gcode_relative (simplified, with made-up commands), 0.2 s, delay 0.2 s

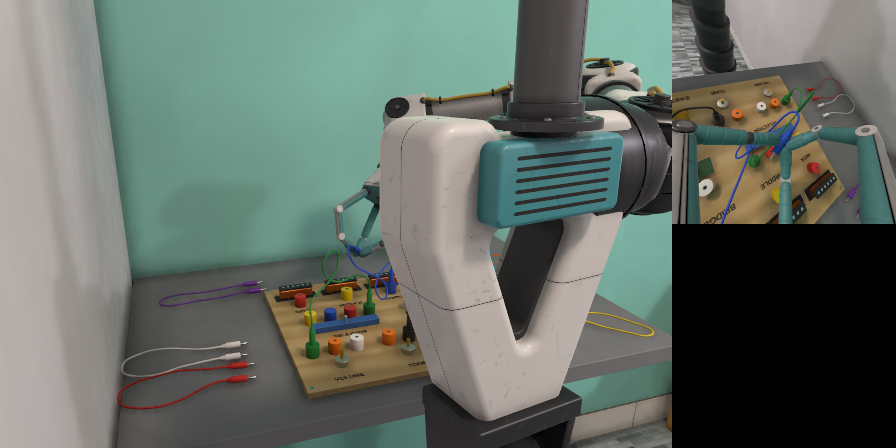R 484 -80 129, -36 60 -72, 86 51 -1, 5, tips 0 -11 166, 3 7 165, -6 6 165. Base. Camera -342 344 516, 86 -41 -31, -43 -90 -1

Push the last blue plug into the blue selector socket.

G91 G1 X-0.1 Y12.9 Z-35.2 A1.4 B0.8 C-0.3 S3.1
M100 (thumb) 0.0 -1.1 1.3
M100 (index) 1.0 0.4 1.0
